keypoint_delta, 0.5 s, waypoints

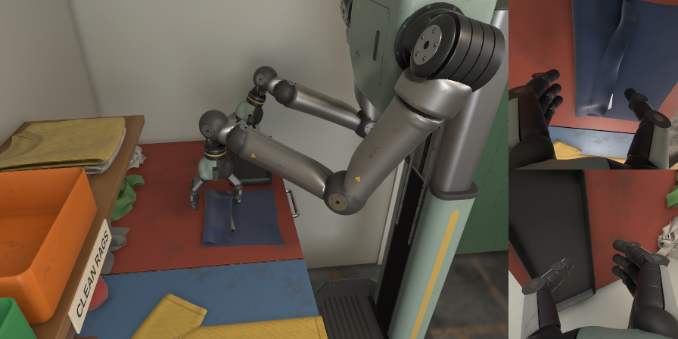R -75 607 1127, -43 90 -3, -90 -43 -6, 59, tips 0 -39 145, 23 38 147, 0 38 147, -23 37 146. L -123 646 847, -5 100 -1, 100 5 8, 99, tips 0 59 145, 23 -58 147, 0 -58 147, -23 -57 146. Base. Camera 1511, -1 54 84, 100 3 0

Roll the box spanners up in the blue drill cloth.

R500500500504502500496498500t500500500i500500500m500500500r500500500 L497509500500498500508503501t500498500i500503500m500503500r500502500 B500500500
